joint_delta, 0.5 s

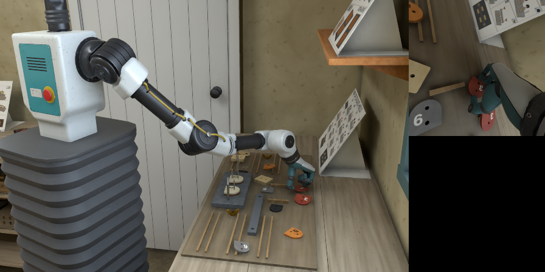R joints 27 29 50 16 -50 8, 501 -547 814, -13 -5 -99, 90 -41 -10, 28, tips 16 17 107, 16 77 108, 6 43 66, -10 40 59, -21 39 54. Torso joints 440. Base. Camera -781 -1001 1486, 79 52 -32, 54 -84 -4

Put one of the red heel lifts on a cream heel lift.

R493504519502487505485t500506499i501494499m500501496r500501498l500501499 B500500500
